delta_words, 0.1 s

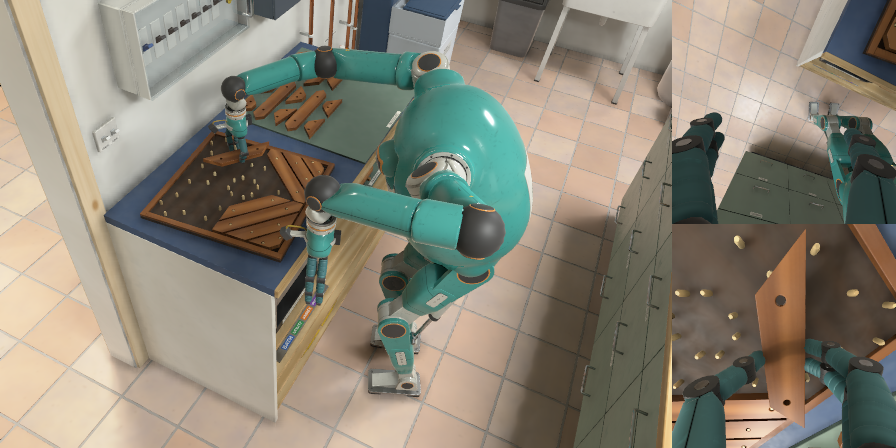R -230 1143 1405, 0 100 2, -47 -2 88, 38, tips 0 -28 145, 12 28 146, -12 28 146. L 22 985 813, 0 100 0, 10 0 99, 126, tips 0 75 145, 12 -74 147, -12 -74 147. Base. Camera 1209, 4 71 70, 100 -6 0

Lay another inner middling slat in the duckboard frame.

R left 16 down 10 near 22 cw 1 tipleft 1 close 14t500519494i500485496m500485496 L right 0 tipaway 0 B500500500
